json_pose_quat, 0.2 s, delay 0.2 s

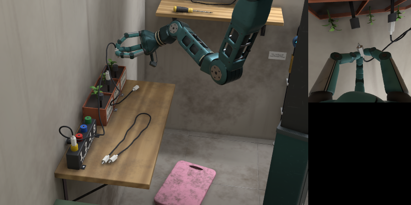R 603 -45 182, 74 65 -17, -41 64 65, 5, tips 0 -6 147, 17 10 153, -6 3 149. Base. Camera -303 1299 955, 41 -74 -53, -87 -49 2
{"arm": {"position": [0.603, -0.045, 0.182], "rotation": [0.487, -0.001, 0.765, 0.422], "gripper": 0.005, "thumb": [0.000, -0.006, 0.147], "index": [0.017, 0.010, 0.153], "middle": [-0.006, 0.003, 0.149]}, "base": [0.000, 0.000, 0.000]}

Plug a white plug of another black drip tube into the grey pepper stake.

{"arm": {"position": [0.612, -0.043, 0.161], "rotation": [0.543, 0.059, 0.695, 0.468], "gripper": 0.017, "thumb": [0.000, 0.008, 0.138], "index": [-0.018, -0.010, 0.125], "middle": [0.019, -0.011, 0.127]}}
